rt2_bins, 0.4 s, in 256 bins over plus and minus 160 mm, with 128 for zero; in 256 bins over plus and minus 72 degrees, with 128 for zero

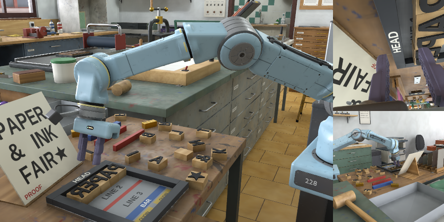R 637 -442 66, 33 6 -94, -18 98 0, 34. Base. Camera 1044 132 388, -74 -60 -30, -63 78 0

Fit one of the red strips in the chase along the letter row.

0 53 76 129 126 140 128 135 128 128 128
